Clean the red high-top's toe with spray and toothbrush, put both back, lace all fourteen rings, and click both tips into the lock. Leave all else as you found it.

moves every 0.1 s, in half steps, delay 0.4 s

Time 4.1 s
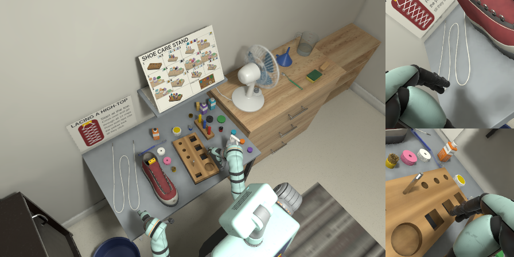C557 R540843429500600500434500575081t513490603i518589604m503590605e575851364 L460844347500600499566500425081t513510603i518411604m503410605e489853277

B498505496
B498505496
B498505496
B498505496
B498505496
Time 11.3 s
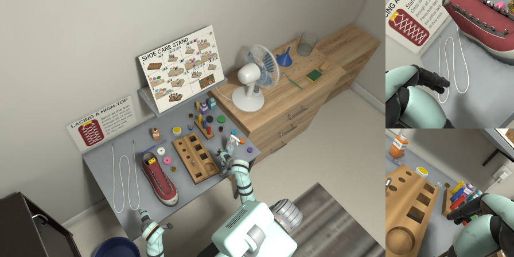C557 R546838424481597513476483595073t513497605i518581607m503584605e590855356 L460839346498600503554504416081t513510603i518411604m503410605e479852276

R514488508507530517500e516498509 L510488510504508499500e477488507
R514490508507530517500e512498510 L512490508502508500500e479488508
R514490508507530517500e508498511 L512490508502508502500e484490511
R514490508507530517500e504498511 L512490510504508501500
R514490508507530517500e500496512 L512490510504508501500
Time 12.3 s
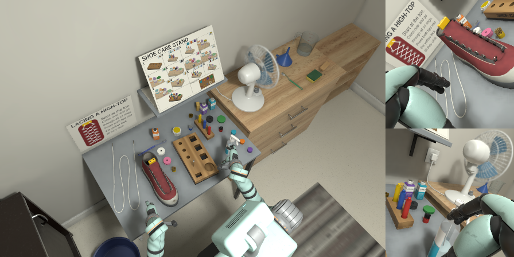C557 R553831430467584543540471587076t513495605i517581607m503584605e601855359 L466832352497600509541510409081t513510603i518411604m503410605e474849281

R512508508507530517500e483500497 L512488508502508502500
R512508508507530517500e476502492 L512490508502508502500
R511506506507530517500e472502493 L512490508504508501500
R511508506507532517500 L512490508504506501500
R514508508507532517500 L510490508502506502500
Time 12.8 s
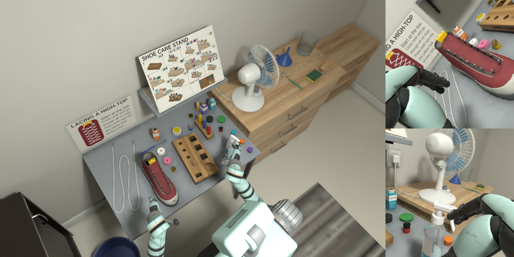C557 R557829433470575558568474569076t513495605i517581607m503584605e600855361 L469829356497599512534513407081t513510603i518411604m503410605e473848285

R512508508507530517500 L510488510502508502500
R512508508507530515500 L512488510504508501500
R512506508509530515500 L512490508504508501500
R512506508509530517500e468492502 L512490508504508501500
R512510510507530517500e468492504 L512490508502506502500
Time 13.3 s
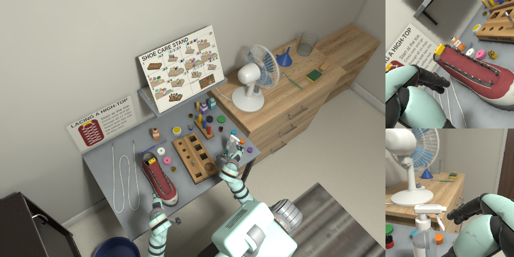C557 R561830436477566571588483544076t513495605i517581607m503584605e593855357 L472825359496599515527515405081t513510603i518411604m503410605e473846288

R509524513505524513500 L509492506502506500500
R505540517503516507500i500503499 L507496505502504500500
R502558522503508504500
R501568524
R501546514e514500508
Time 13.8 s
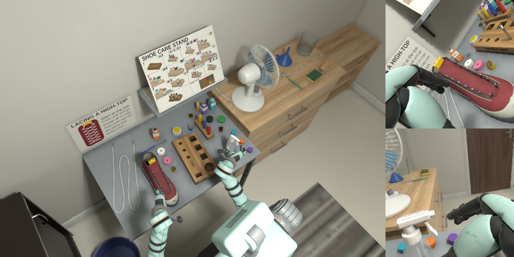C557 R564832440489558581599496516076t513495605i517581607m503584605e585854356 L476822362496598518520519404081t513510603i518411604m503410605e472844292

hold
hold
hold
hold
hold
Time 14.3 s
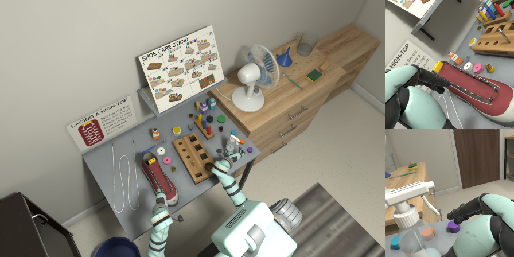C557 R565846446494556583600500508076t513495605i517581607m503584605e586855355 L476821363496598519518519404081t513510603i518411604m503410605e472844292

R499500496 L501502496
hold
hold
hold
R503512516500498502500
R506522533500496502500
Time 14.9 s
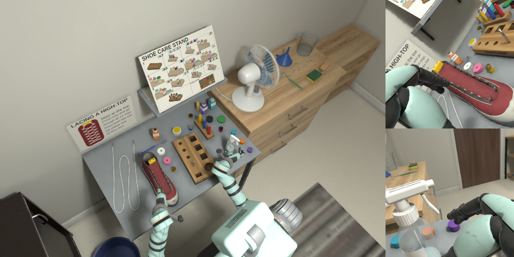C557 R565846445493556583600500508076t513495605i517581607m503584605e587855355 L476821362496598519519519404081t513510603i518411604m503410605e472844292

R505524538500496500500
R501526536
R499526537
R496522533
R498514519
hold
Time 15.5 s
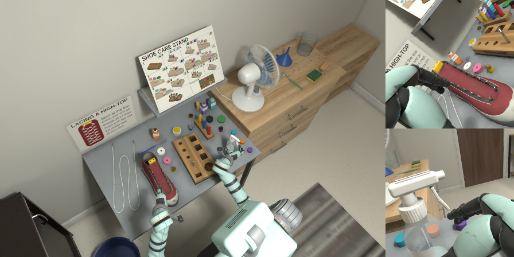C557 R566849452492556583599500510076t513495605i517582606m503584605e589854359 L476821362496598519519519404081t513510603i518411604m503410605e472844292

hold
hold
Rt500502500m500497500
Rt500504500i500500499m500495500
Ri500500499m500495500
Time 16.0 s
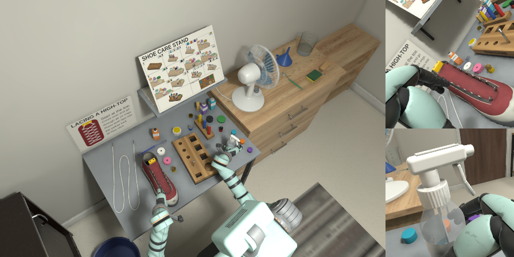C557 R565854459491556583599500510076t513495605i517582606m503584605e589852364 L476821362496598519519519404081t513510603i518411604m503410605e472844292

Rt500503500i500501499m500495500
Rt500503500m500495500
Rt500503500m500495500
Rt500503500i500508498m500495500
Rt500503500m500495500
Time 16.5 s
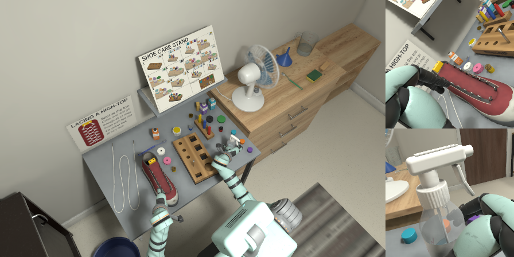C557 R565854459491556582599500510069t513498605i517580607m504580605e589852364 L476821362496598519519519404081t513510603i518411604m503410605e472844292

Rt500503500m500495500
Rm500495500
Rt500503500m500495500
Rm500495500
Rt500503500m500495500
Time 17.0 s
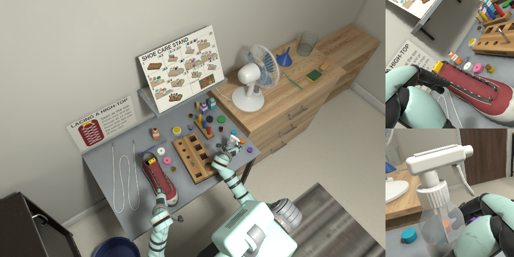C557 R565854459491556582599500510064t513503605i517586605m504572605e589852364 L476821362496598519519519404081t513510603i518411604m503410605e472844292

Rm500495500
Rt500503500m500495500
Rm500495500
Rm500499500
Rt500504500i500496501m500498499
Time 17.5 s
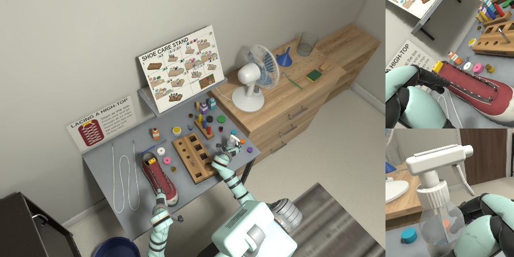C557 R565854459491556582599500510057t513506605i517587605m504565605e589852364 L476821362496598519519519404081t513510603i518411604m503410605e472844292

Rt501515499i500489503m500495498
Rt501525496i500483503m500491497
Rt501525495i500484502m500490497
Rt500523495i500487500m500484496
Rt500519495i500491498m501480494
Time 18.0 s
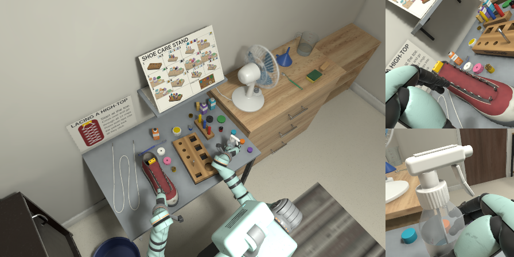C557 R565854459491556582599500510053t513508605i517585606m504562605e589852364 L477821362496598519519519404081t513510603i518411604m503410605e472844292

Rt499519495m501477493
Rt499520495i500497499m501477493
R500498498i500499500 Lt500498501i500502501m500503500
R500482498e500496510 Lt500492501i500508501m500508500
R499466496500496500500t500527492i500495499m501473492 Lt500489501i500511501m500512500
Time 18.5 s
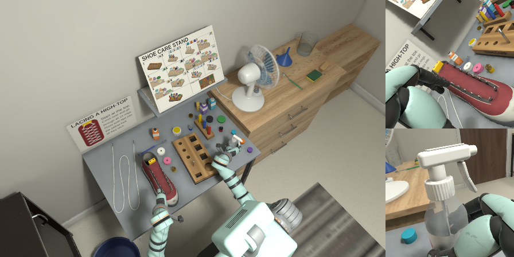C557 R565854459491556582599500510036t515517604i517565607m503565606e589852364 L477821362496598519519519404081t513510603i518411604m503410605e472844292

R500464488500484500500t501521494i500491497m500479494 Lt500493500i500505500m500506500
R500466478500470500500t501511498m500487498 Lt500495500i500504500m500505500
R499466472500464500500t502514497i500492498m500487496 Lt500497500m500502500
R499468472502464500500t502518495m501487495e554506494 Lt500488501i500509501m500505500
R499468474502464500500t502522492i500495499m501486493e557502499 Lt500497500i500501500m500501500
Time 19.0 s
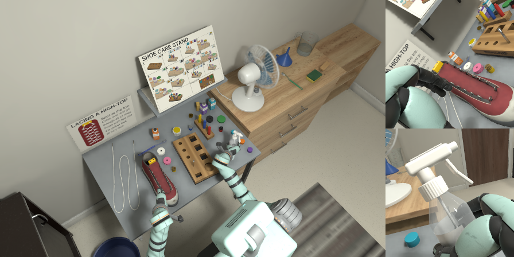C557 R565849458489556582599500514019t512526602i517564606m504551604e589852365 L476821363496598519519519404069t513502605i518420606m503420605e472844292

R497470474500462500500e553498500 Lt500489500i500506500m500504500
R495474473498464502500m501486493e551496498 L499504496499498496500t500505499i500498499m500499500
R494480469498464502500t502520493e548496497 L499506494498496488500
R489488463499464504500e546496493 L500508490496490478500t500507500m500499500e476492494
R484496460497466507500e545496491 L499510486495486473500i500498500e467488488
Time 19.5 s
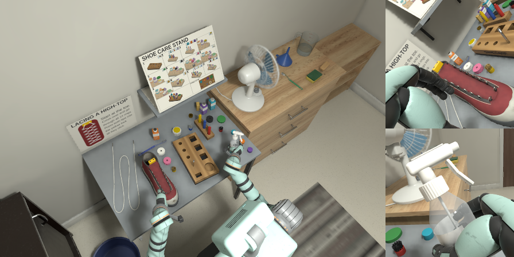C557 R563840451462556574589500546016t513525603i517559604m504549605e603854362 L477821362496598519518519404056t513493605i518425606m504424605e472844292

R480500459497466505500 L497510484494484469500
R480500459497466505500 L499510486494484467500
R482500461495466507500 L501512485494486467500
R482502461495466507500i500495500m501485493 L501512485494484467500
R482502459495466507500e550480505 L499512486494484469500
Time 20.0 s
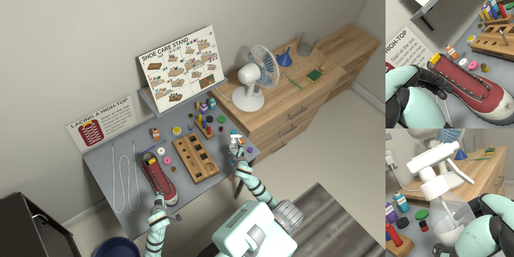C557 R559836441438555556569504573016t513526603i517559604m504549605e617853359 L477823360512598516529511405062t513498605i518424605m504424605e469843290

R482500459495466505500 L499512486494484469500
R482500461495466505500 L501512485492484467500
R482502461497466507500 L499512484492486467500e497502482
R480502461497464507500 L499514484494486469500e503506483
R480502461495464505500 L501514484494484469500e502506479
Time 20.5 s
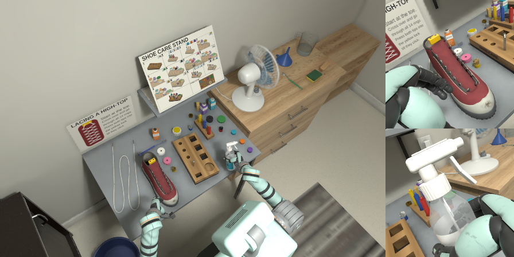C557 R553836429421553531541510590016t513526603i518559604m508549605e630850357 L478825357540590514545494411062t513498605i518423605m504424605e467844286

R481502463495466505500 L501512485494484469500e500506480
R479500463495466507500t503521493i499496499m497484492 L501514485494484469500e502506479
R478502461495466507500 L501514484494484467500e504508479
R478502461497466505500t504521493m499483491 L501514484494484467500e506508478
R479502463497466505500m504488494 L501514484494486469500e510508478
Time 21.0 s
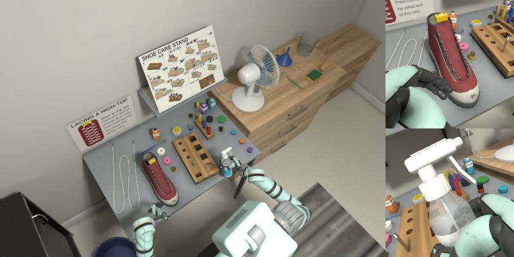C557 R547836418413550501509514599016t513526603i518558604m508549605e641843359 L479828353565575516552472419062t513498605i518423605m504424605e467846279

R479500463495466505500 L503514483492486469500e512508477
R479500463495466505500t500520493i500496500m502487493 L503514483492484467500
R479502463495466507500 L503514483494484467500
R478502461495466507500 L503514485494484469500
R476502462495466505500 L503514485494486471500
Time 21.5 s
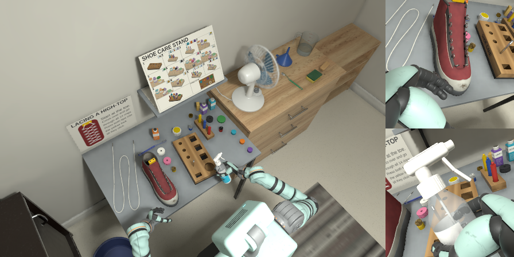C557 R541836406415545471476517596014t515526603i517558604m505547604e648836365 L480830350582553523551451430062t513498605i518423605m504424605e470849272

R476506458492468502500 L504514489495490476500
R472514450488468500500 L507514493497492484500e518508497
R469520443484468499500 L510512498498496492500e517508503
R468522439481470496500 L513512502e511504506
R466524439480470494500 L513512502e511502506
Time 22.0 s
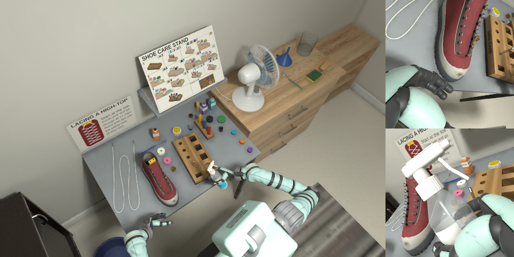C557 R535836394428538443446520582012t514527602i517559604m501544602e649828374 L481833347590528533543432440062t513498605i518423605m504424605e476852265

R465526437480470494500 L513510502
R465526435481470496500t500519493 L513512502
R465524435481468496500 L513512502
R465524435480468494500 L513512502
R465526435480470494500e432526509 L511512502
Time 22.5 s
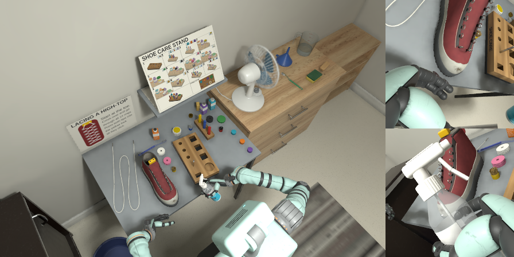C557 R527842377449528418425533558012t514527603i517559604m501544602e640830381 L484836347591524535541429442062t513498605i518423605m504424605e481854264

R465526434480470494500e429528504 L513510502
R465526434483470495500 L513512502e502500500
R465526434483470495500t499519493m503488494 L513512502e497498494
R467524437483472495500 L511510502e495498495
R482514461491484496500 L506508501
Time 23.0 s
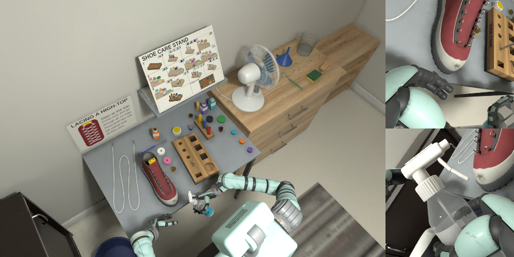C557 R519848358477511403414545525012t513527602i517559604m501545602e624837384 L488838349591524535541429442062t513498605i518423605m504424605e486855265

R495504487
hold
R502502500
L502500498
hold
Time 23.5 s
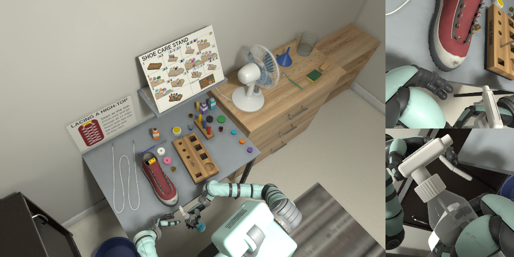C557 R512852344499498400413550499012t511527602i518558604m504546603e607843383 L490841349591524535541429442062t513498605i518423605m504424605e487856264

R500502500t502519494
R500504500
hold
hold
Rt503520493i500498500
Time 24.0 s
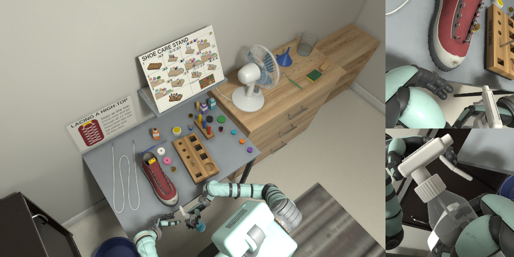C557 R512852344499498400413550500012t511527602i518558604m504546603e607843383 L490840349591524535541429442062t513498605i518423605m504424605e487856264

hold
R500500498500498500500
R501502494494500503500 L501508496504500499500
R499508486483500505500 L500516492511500496500e514504479
R498512480475500507500 L500522488517500495500e518504466
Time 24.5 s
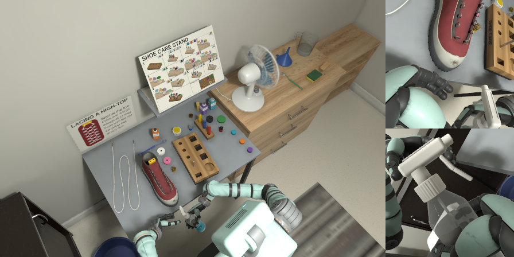C557 R512853344499498400413550500012t512527603i518558605m504546603e607843383 L490840349591524535541429442062t513498605i518423605m504424605e487856264

R500512478473502509500 L499524486519498494500e522504465
R500512478473502509500 L501522485519498494500e520502468
R498510480473500507500 L502522487519500494500e517500470
R499508484479500506500 L500518492513500495500e510498478
L499510494e502500491
